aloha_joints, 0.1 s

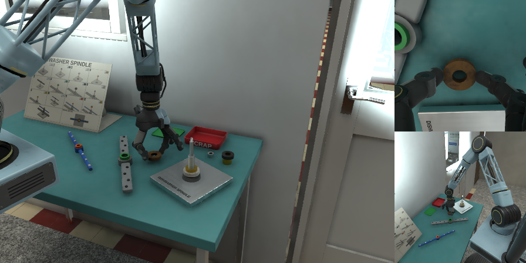R joints 32 41 32 123 -48 28 53, 592 -42 42, 1 0 -100, 97 -25 1, 46, tips 0 -37 175, 30 100 174, 0 33 178, -30 98 175. Torso joints 520. Camera -197 -794 669, 73 52 -45, 58 -81 1
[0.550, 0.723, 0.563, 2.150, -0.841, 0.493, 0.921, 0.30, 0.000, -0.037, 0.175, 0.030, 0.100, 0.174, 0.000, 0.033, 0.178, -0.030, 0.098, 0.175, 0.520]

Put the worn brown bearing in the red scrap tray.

[0.563, 0.710, 0.580, 2.151, -0.822, 0.509, 0.904, 0.21, 0.000, -0.025, 0.173, 0.030, 0.094, 0.176, 0.000, 0.016, 0.173, -0.030, 0.095, 0.176, 0.520]
